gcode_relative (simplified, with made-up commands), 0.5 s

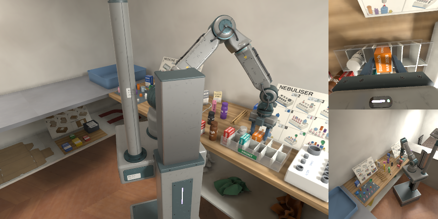R -18 -465 876, -1 0 -100, -87 -50 0, 54. Base. Camera -677 177 1450, 86 -21 -46, -25 -97 -2

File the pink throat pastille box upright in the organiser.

G91 G1 X14.8 Y0.9 Z41.5 A-0.1 B0.0 C1.6 S53.8
